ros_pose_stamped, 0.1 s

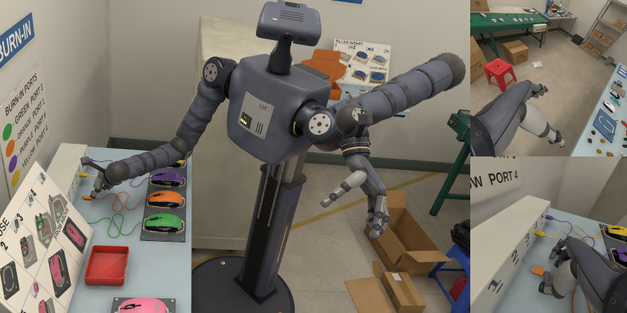R 484 -374 31, 35 -28 -89, -62 -78 0, 17, tips 17 25 106, 17 69 108, 6 43 74, -10 40 66, -21 39 59. L 339 488 465, 74 11 -66, 35 -90 24, 96, tips 15 12 123, 21 -106 124, 4 -106 125, -13 -107 122, -28 -104 102. Base. Camera 1020 749 991, -63 -56 -53, -72 68 14
right_pose: {position: {x: 0.4844, y: -0.3735, z: 0.0311}, orientation: {x: 0.918, y: -0.321, z: 0.218, w: 0.078}}
right_gripper: {position: 0.0167}
right_thumb: {thumb_x: 0.0171, thumb_y: 0.0247, thumb_z: 0.1061}
right_index: {index_x: 0.0174, index_y: 0.0693, index_z: 0.1079}
right_middle: {middle_x: 0.0064, middle_y: 0.0434, middle_z: 0.0740}
right_ring: {ring_x: -0.0098, ring_y: 0.0404, ring_z: 0.0662}
right_little: {little_x: -0.0215, little_y: 0.0394, little_z: 0.0591}
left_pose: {position: {x: 0.3389, y: 0.4883, z: 0.4650}, orientation: {x: 0.886, y: 0.216, z: 0.409, w: 0.036}}
left_gripper: {position: 0.0960}
left_thumb: {thumb_x: 0.0150, thumb_y: 0.0120, thumb_z: 0.1231}
left_index: {index_x: 0.0211, index_y: -0.1056, index_z: 0.1242}
left_middle: {middle_x: 0.0040, middle_y: -0.1062, middle_z: 0.1253}
left_ring: {ring_x: -0.0126, ring_y: -0.1069, ring_z: 0.1215}
left_little: {little_x: -0.0282, little_y: -0.1044, little_z: 0.1022}
base: {forward: 0.0000, left: 0.0000, turn_left: 0.000}

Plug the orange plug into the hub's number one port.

right_pose: {position: {x: 0.4880, y: -0.3707, z: 0.0199}, orientation: {x: 0.919, y: -0.320, z: 0.218, w: 0.077}}
right_thumb: {thumb_x: 0.0170, thumb_y: 0.0246, thumb_z: 0.1061}
right_index: {index_x: 0.0174, index_y: 0.0694, index_z: 0.1078}
right_middle: {middle_x: 0.0064, middle_y: 0.0434, middle_z: 0.0741}
right_ring: {ring_x: -0.0099, ring_y: 0.0404, ring_z: 0.0656}
right_little: {little_x: -0.0216, little_y: 0.0395, little_z: 0.0586}
left_pose: {position: {x: 0.3385, y: 0.4868, z: 0.4655}, orientation: {x: 0.886, y: 0.216, z: 0.409, w: 0.035}}
